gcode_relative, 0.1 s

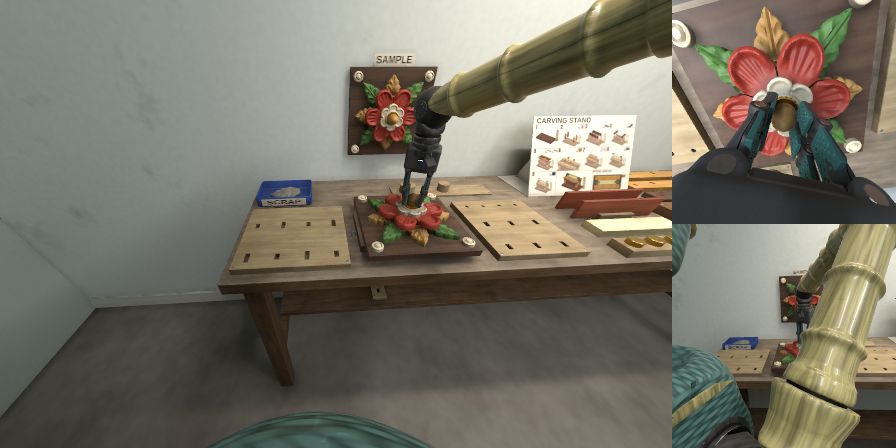R 738 -21 79, 0 0 -100, 12 99 0, 28. Camera 133 25 406, 76 24 -60, 30 -96 0

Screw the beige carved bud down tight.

G91 G1 X-0.3 Y0.7 Z0.0 A0.0 B0.0 C0.0 S67.9
